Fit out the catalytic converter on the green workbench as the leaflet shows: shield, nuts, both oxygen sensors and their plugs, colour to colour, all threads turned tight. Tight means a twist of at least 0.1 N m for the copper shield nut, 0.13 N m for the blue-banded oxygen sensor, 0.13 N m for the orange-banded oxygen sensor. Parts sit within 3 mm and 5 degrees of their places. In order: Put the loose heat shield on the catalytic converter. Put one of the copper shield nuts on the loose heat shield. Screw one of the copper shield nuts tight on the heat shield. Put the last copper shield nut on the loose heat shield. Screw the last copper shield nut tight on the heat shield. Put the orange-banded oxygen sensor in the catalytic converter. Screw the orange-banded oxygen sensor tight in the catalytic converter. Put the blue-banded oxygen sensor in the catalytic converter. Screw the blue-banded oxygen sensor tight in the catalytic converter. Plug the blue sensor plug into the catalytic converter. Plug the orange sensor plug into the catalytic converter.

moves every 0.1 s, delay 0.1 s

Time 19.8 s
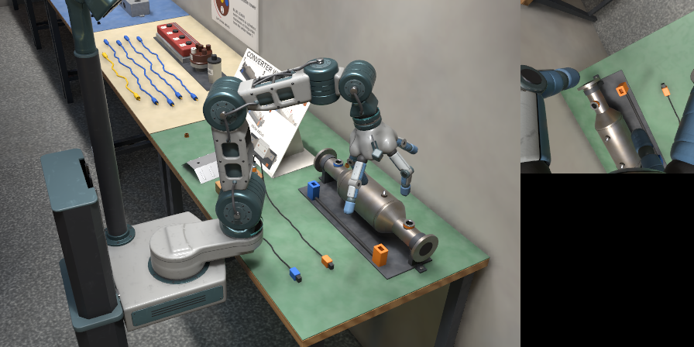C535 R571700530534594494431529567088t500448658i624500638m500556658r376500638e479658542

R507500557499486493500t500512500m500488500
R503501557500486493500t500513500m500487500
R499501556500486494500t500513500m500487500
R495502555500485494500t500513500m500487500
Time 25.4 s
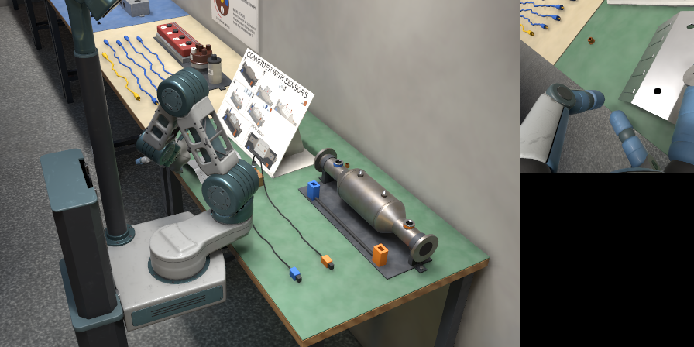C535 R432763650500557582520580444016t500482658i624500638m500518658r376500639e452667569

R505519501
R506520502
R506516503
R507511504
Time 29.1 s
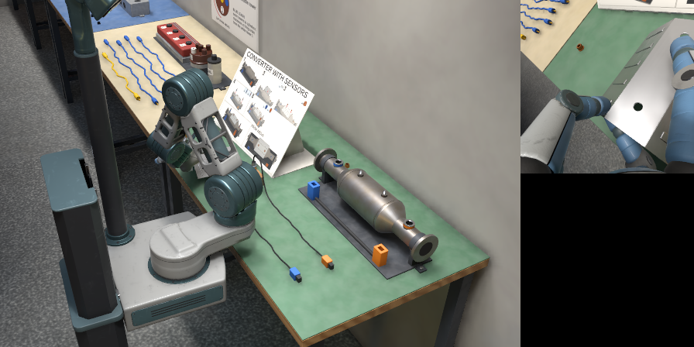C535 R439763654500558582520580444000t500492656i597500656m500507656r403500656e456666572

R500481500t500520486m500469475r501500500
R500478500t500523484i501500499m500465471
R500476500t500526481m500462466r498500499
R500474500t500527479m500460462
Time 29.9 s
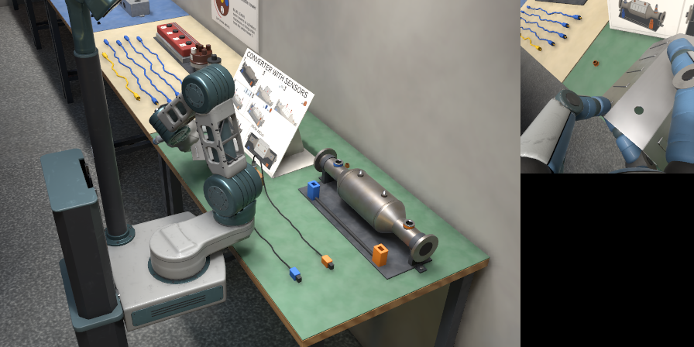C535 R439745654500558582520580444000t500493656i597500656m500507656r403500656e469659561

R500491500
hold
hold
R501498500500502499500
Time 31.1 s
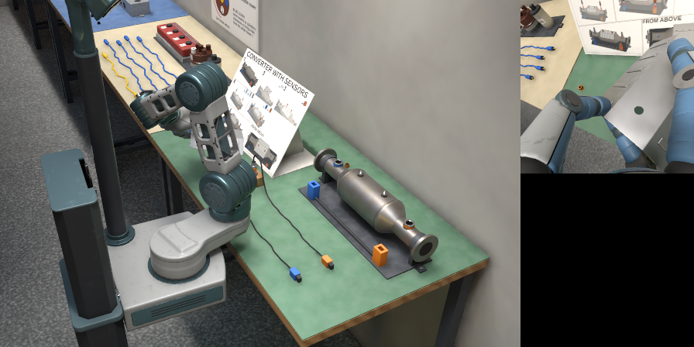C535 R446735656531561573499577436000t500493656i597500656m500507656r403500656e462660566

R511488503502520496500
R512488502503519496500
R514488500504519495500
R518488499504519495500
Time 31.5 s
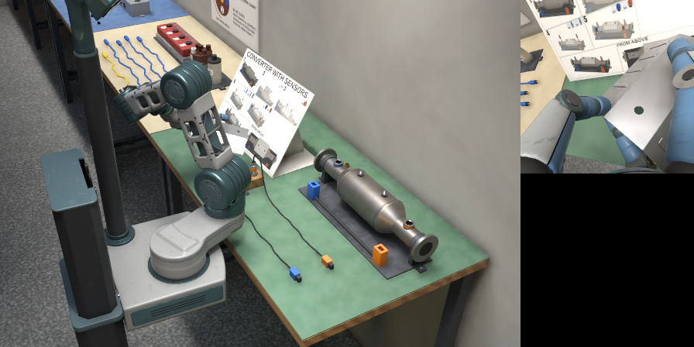C535 R451730656553557563486579441000t500493656i597500656m500507656r403500656e452662573

R519489498504518495500
R522491496504516495500
R524492493504515495500
R529493490504515496500
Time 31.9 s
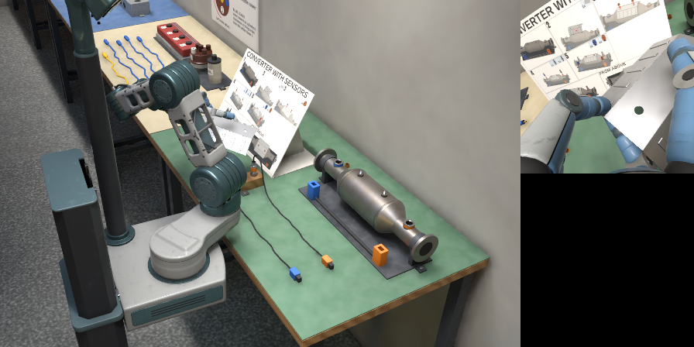C535 R461726654570550551477584450000t500493656i597500656m500507656r403500656e445665579

R534494486503514496500e493484505
R538496481501513497500e500485498
R540498476499511499500
R543501475497510501500
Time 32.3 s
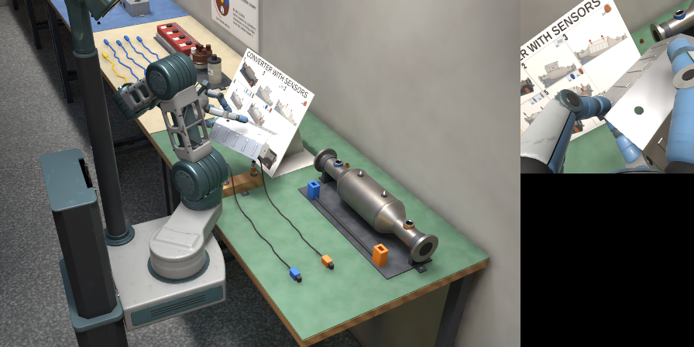C535 R476724647580547539471585457000t500493656i597500656m500507656r403500656e446659578

R545503474495508502500
R543504474494506503500t500526480m500460462
R542504473494505505500
R542505473493506505500
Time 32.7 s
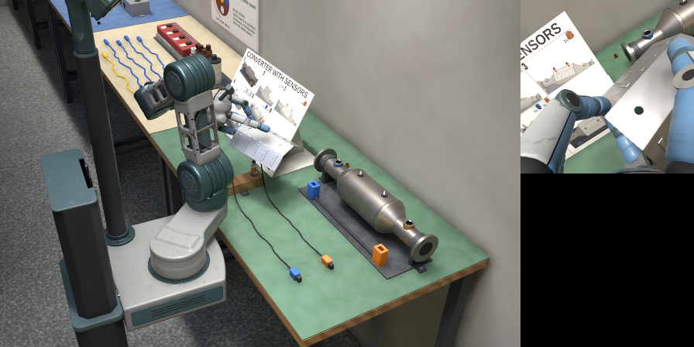C535 R495726635580553528463581454000t500493656i597500656m500507656r403500656e460658571

R542505474493506505500
R542504474494507505500
R543504474495508504500
R543503475496509503500
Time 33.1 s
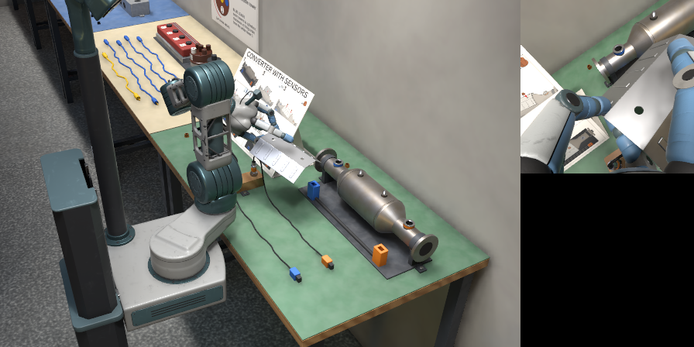C535 R513728624578560515452573452000t500493656i597500656m500507656r403500656e470657562

R543502476497509502500
R543501476498510501500
R543501475498512500500
R543501476498513499500
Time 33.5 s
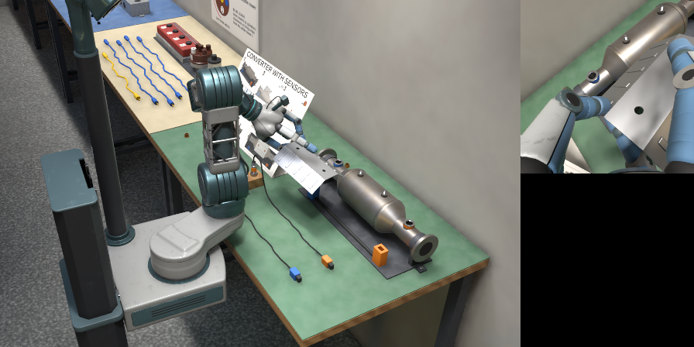C535 R531729613578563500444571457000t500493656i597500656m500507656r403500656e475657559

R543500478499513498500
R541500479500512497500
R535500482500511496500
R526499487500508496500
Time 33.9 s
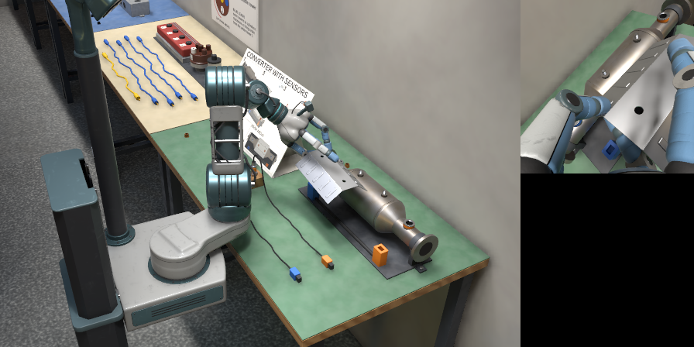C535 R548729604579560486439572467000t500493656i597500656m500507656r403500656e479658562

R518499491500506497500
R510499494
hold
hold
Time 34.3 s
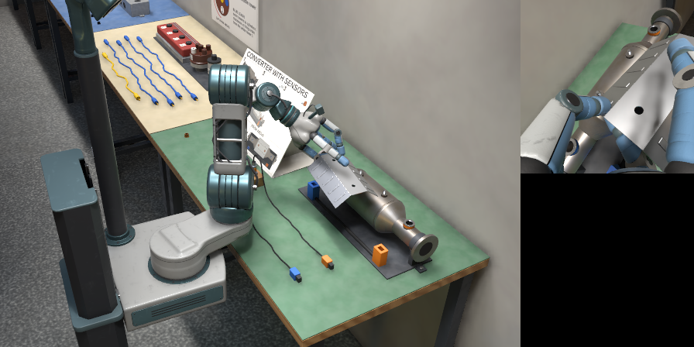C535 R553729601579558482439574471000t500493656i597500656m500507656r403500656e480658564

hold
R500500500499500500500
hold
hold
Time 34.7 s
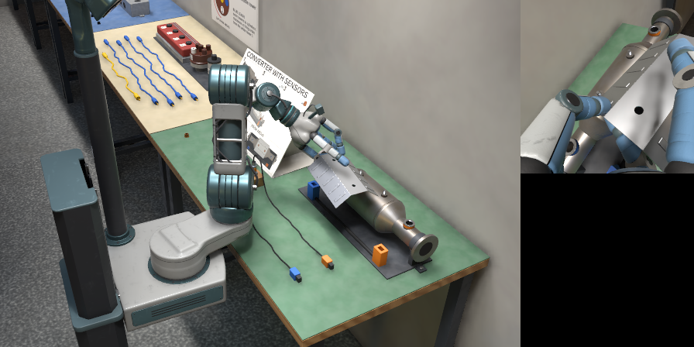C535 R553729601579558481439573470000t500493656i597500656m500507656r403500656e480658564

R503499502
R508499504499499500500
R516500507499498500500
R522500510499497500500
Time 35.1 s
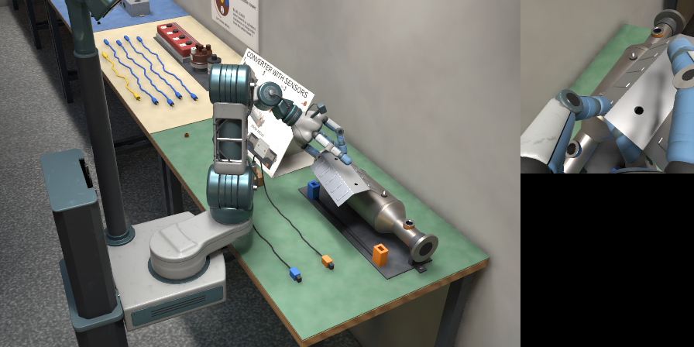C535 R556729603579558482439573469000t500493656i597500656m500507656r403500656e482659566

R525502511499497500500
R525504512499496500500
R525508512499496500500
R523511510500496500500
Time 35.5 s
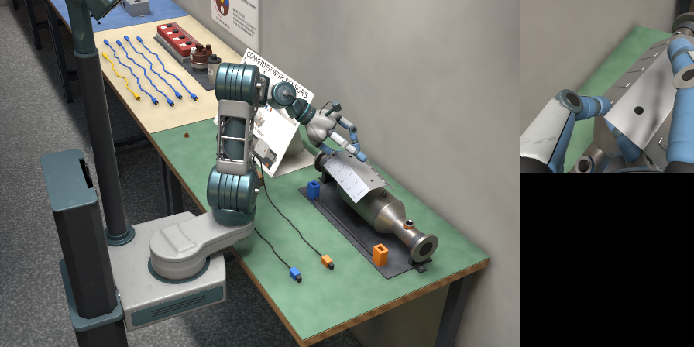C535 R567731608580558485441573465000t500493656i597500656m500507656r403500656e486660570

R518513508t500526481m500460461
R512513506500498499500
R507513504
R503511502
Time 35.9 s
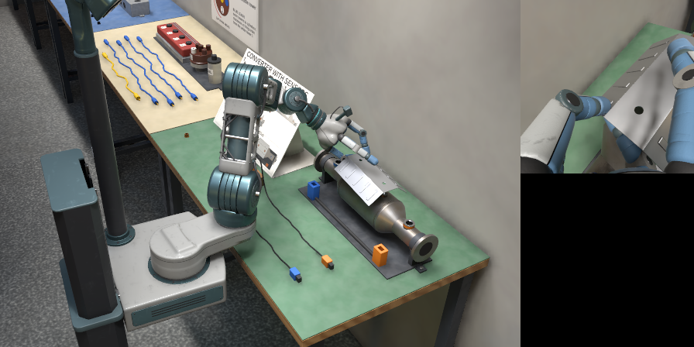C535 R573737610581558487442573464000t500493656i597500656m500506656r403500656e490662574

R501508500
R500505500
hold
hold
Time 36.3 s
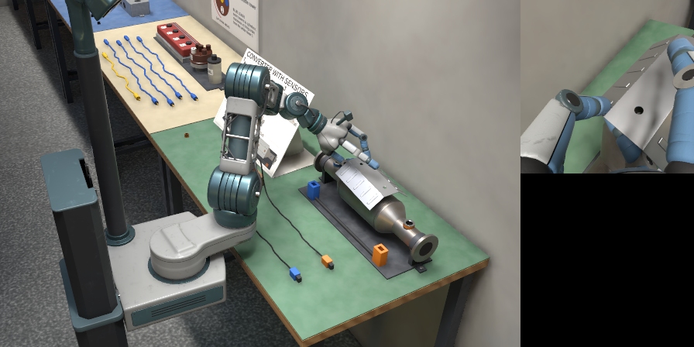C535 R573739611581558487442573464000t500493656i597500656m500506656r403500656e490663576

R500500500
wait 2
R500500500
R500501500
R500503500501499500500
R500504499
R500503499
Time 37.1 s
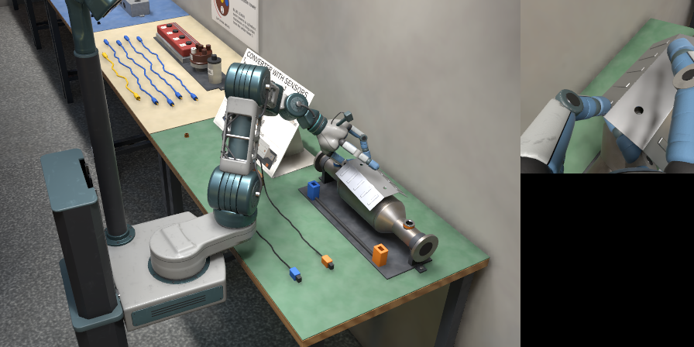C535 R574740611581558489442573464000t500493656i597500656m500506656r403500656e491663575

R500502500
R500502501
R501502500
hold
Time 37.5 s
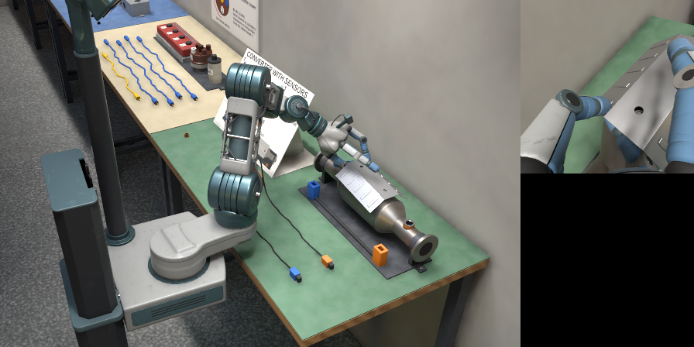C535 R574741611581558489442573464000t500493656i597500656m500506656r403500656e491663576

R500501500
R499501500
R499501500
hold
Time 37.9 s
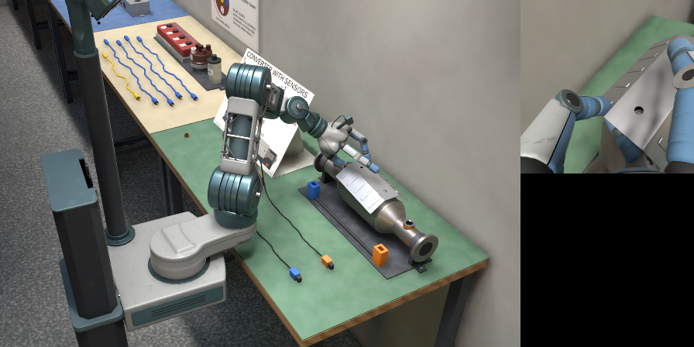C535 R574742611581558489442573464000t500493656i597500656m500506656r403500656e491664576

R500500500
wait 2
Rt500524483m500461464
Rt500519488i499500501m500467472r502500501
Rt500514492i497500501m500474480r503500501
R500500500t500508496m500481487
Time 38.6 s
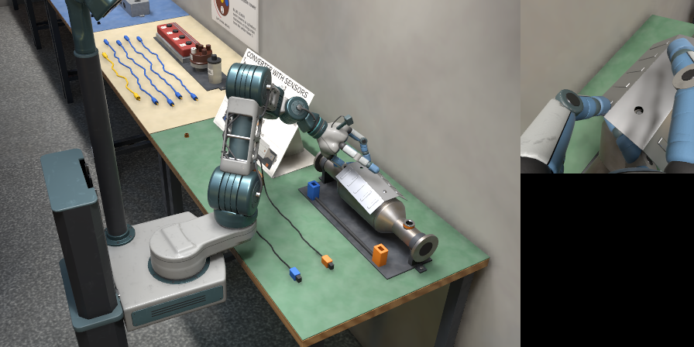C535 R574742611581558489442573464000t500492656i596500656m500507656r404500656e491664576

R500501500t500505498i499500500m500486491r501500500
Rt500504498i501500500m500489493r499500500
Rt500503498i502500499m500491494r498500499
R499500501t500503499i502500499m500492496r498500499
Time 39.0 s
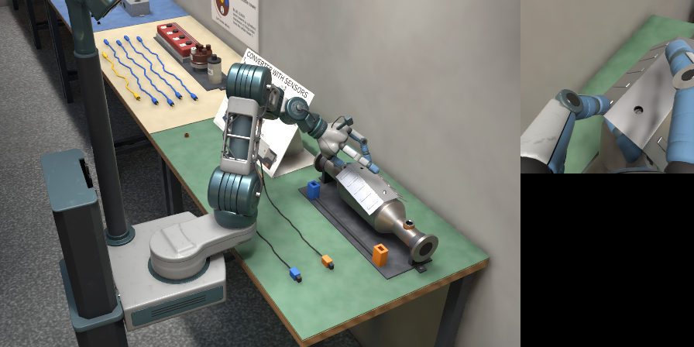C535 R574743611581558489442573464000t500491657i595500657m500507656r405500657e491664577

R498501502t500502499i503500499m500493496r497500499
R498501503i505500498m500494497r495500498
R498500504i507500497m500495497r493500497
R497500505t500502499i507500497r493500497
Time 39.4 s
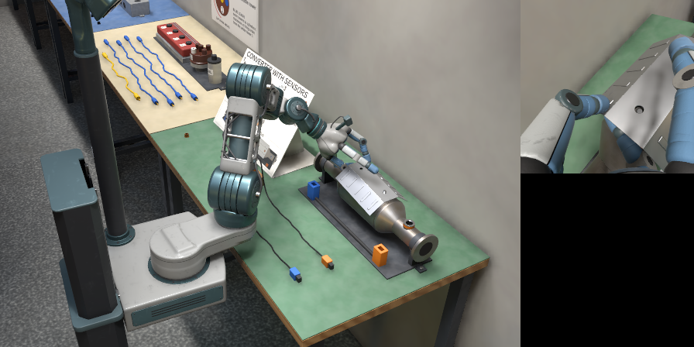C535 R573743611581558488442573464000t500490657i600500655m500508656r400500655e491664577

R497500506i507500496m500496498r493500496
R497500506i505500497r495500497
R497500505i504500497r496500497
R497500505i504500498r496500498
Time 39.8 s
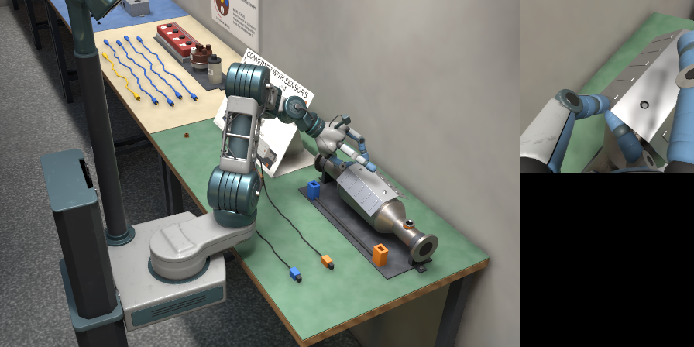C535 R572743614581558489442573464000t500491657i607500651m500508657r393500651e490664579

R497500505i503500498r497500498
R498500504t500502499m500498499
R498500503i501500499r499500499
R499500502i501500499r499500499
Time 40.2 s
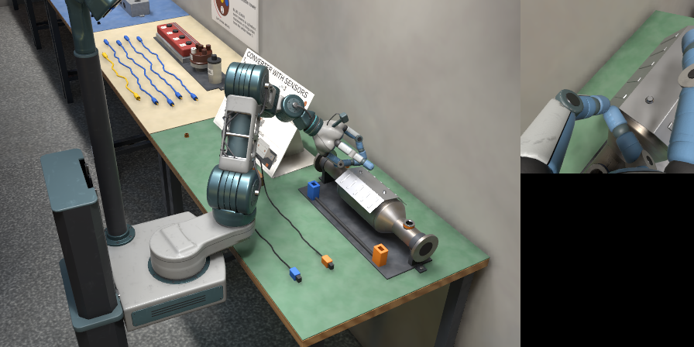C535 R571743616581558489442573464000t500491657i610500649m500507656r390500649e490665580

Ri501500499m500498499r499500499
R500500500
Ri501500500
Ri501500500r499500500
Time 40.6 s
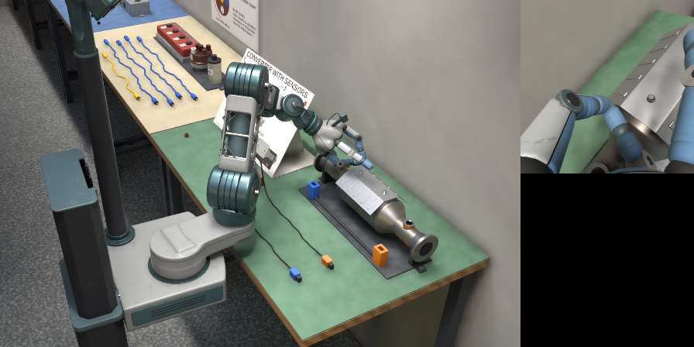C535 R571743616581558489442573464000t500491657i611500648m500507656r390500648e490665581

hold
hold
R500500500
hold
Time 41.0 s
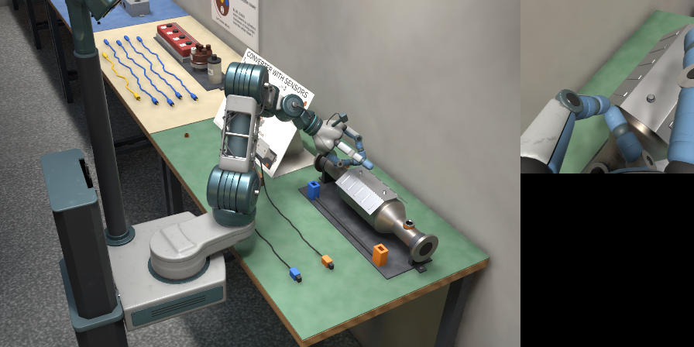C535 R571743616581558489442573464000t500491657i611500648m500507656r389500648e490665581

hold
hold
R498496501500500501500t500502499r500500499
R495490502t500498500i503500498m500502500r497500498
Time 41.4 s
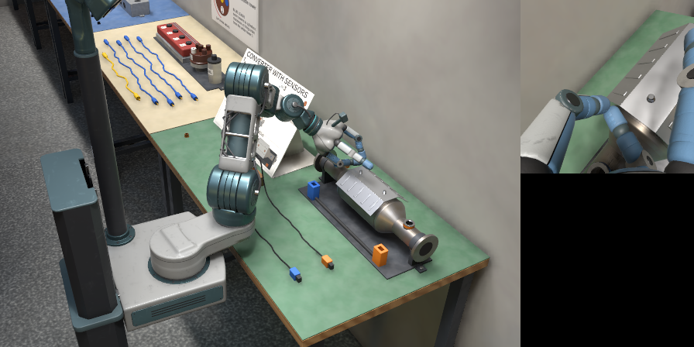C535 R571743616580558489442573464000t500491657i611500648m500507656r389500648e490665580

R489483502501500503500t500489501i508500494m500511501r492500493
R483478500501500505500t500484501i511500491m500518501r489500491
R476474496501500509500t500485500i510500492m500517501r490500492
R471474491502501512500t500491500r494500495
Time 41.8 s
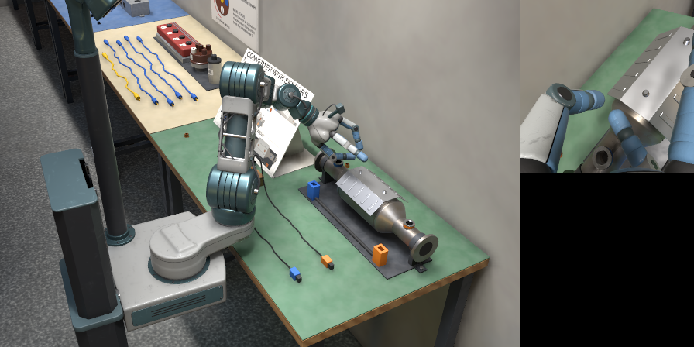C535 R564734616576564490437569465025t500477658i621500641m500521657r379500641e486661573

R468476485503502514500r497500497
R466480480505503516500i501500499r499500499
R466484478506505518500
R468488477506506519500
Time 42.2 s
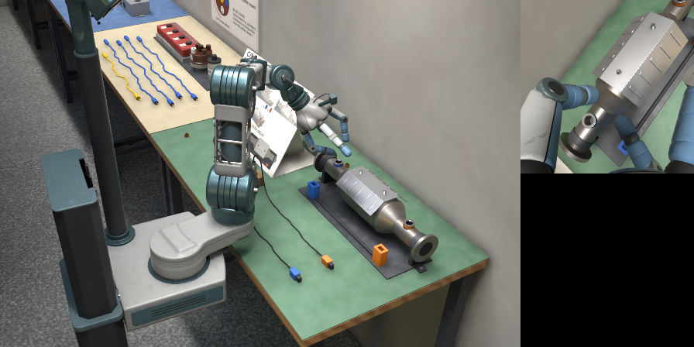C535 R549726609560580493422556472034t500474657i624500638m500527657r376500638e482658557

R471492477506508519500
R472495477506509519500
R473497477506510519500
R475498477506510519500
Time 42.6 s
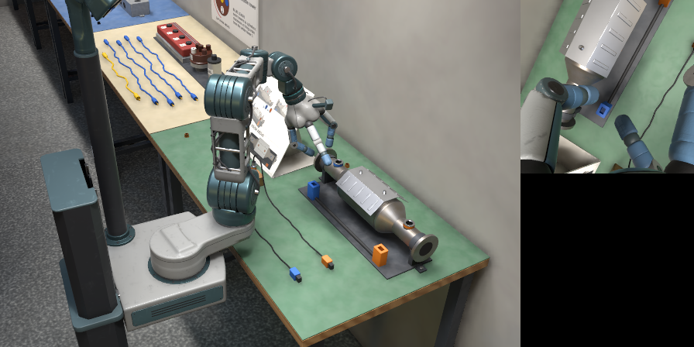C535 R536724600537593495408536486034t500474657i624500638m500527657r376500638e480658545

R476500477505511520500
R477501478504511520500
R480501481504510517500
R483500483503509515500
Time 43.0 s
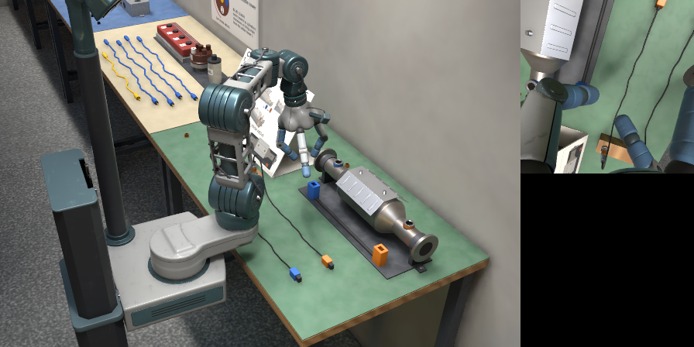C535 R526724592512599499401512502034t500474657i624500638m500527657r376500638e478659535

R487500486502507511500
R492500490501504508500
hold
R500500498500501502500
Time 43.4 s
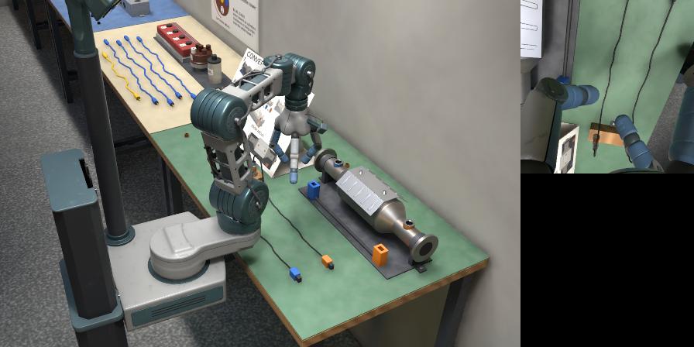C535 R522724588501600500400501508034t500474657i624500638m500527657r376500638e476659531

hold
hold
B499500500
B491500500
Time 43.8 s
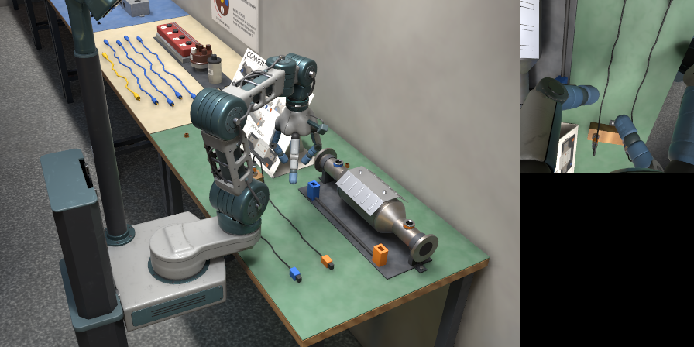C535 R522724587500600500400500509034t500474657i624500638m500527657r376500638e476659532

B477500500
B463500500
B452500500
B447500500
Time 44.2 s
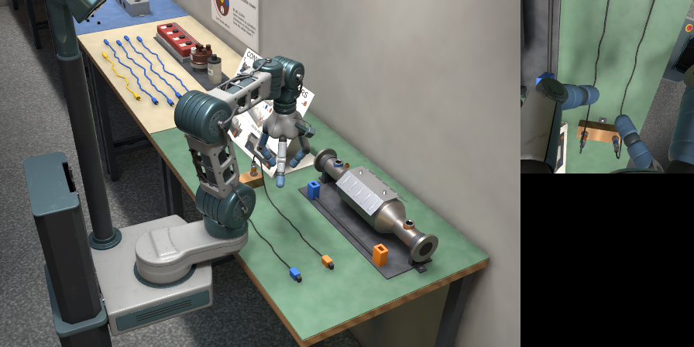C535 R508724582500600500400500509034t500474657i624500638m500527657r376500638e462659526

B448500501
B454500501
B464500500
B479500500
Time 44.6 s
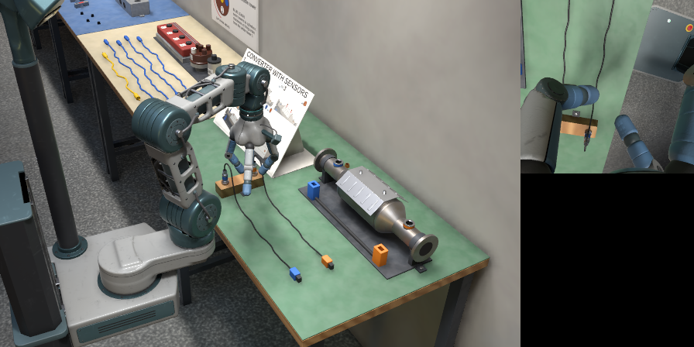C535 R489724574500600500400500509034t500474657i624500638m500527657r376500638e444659518

B493500502
B500500508
B502500518
B503500529
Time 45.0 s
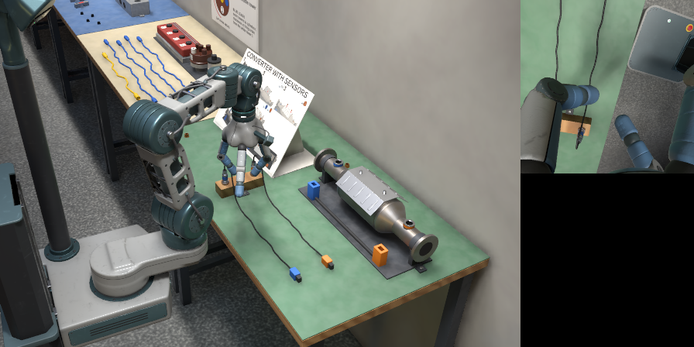C535 R487724575500600500400500506034t500474657i624500638m500527657r376500638e442659518

R499500501 B505500539
B506500547
B506500555
B506500562
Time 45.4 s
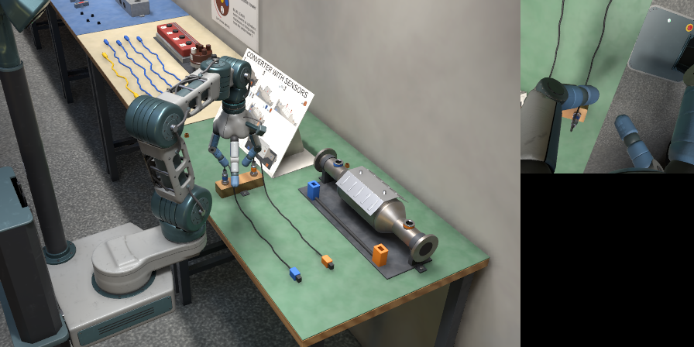C535 R478724588500600500400500492034t500474657i624500638m500527657r376500638e442659525

B507500569
B508500573
R499500500 B508501577
R499500500 B508501579
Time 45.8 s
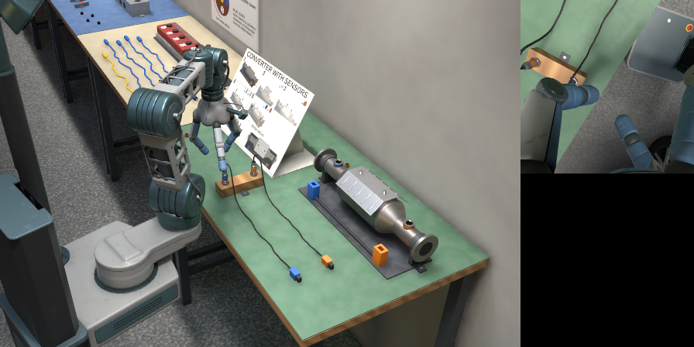C535 R462724605500600500404500471034t500474657i624500638m500527657r376500638e440659536

B508501580
B508501579
B508501578
B508501575
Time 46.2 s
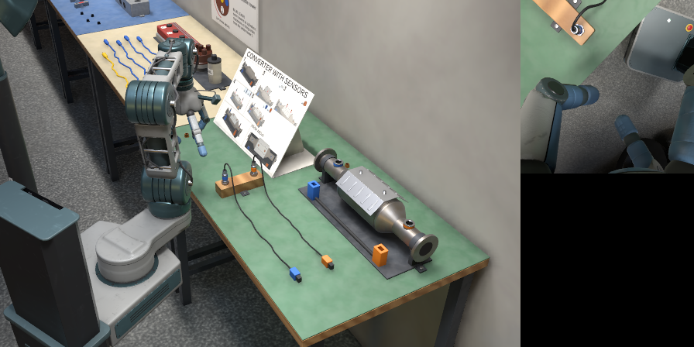C535 R439724619500600500414500449034t500474657i624500638m500527657r376500638e435659547

B508501571
B507500565
B506500558
B505500550
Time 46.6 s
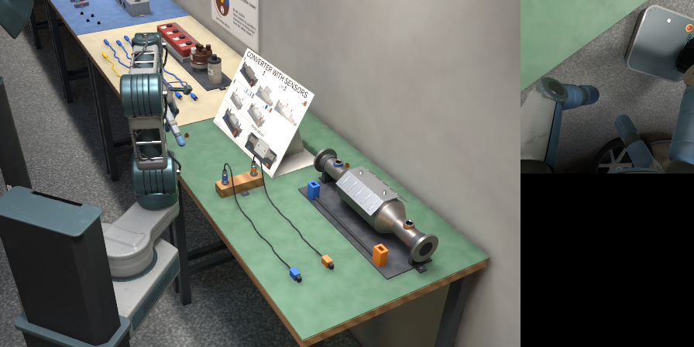C535 R419724626500600500426500432034t500474657i624500638m500527657r376500638e430659555

B504500542
R501500500 B503500533
B502500523
B502500513
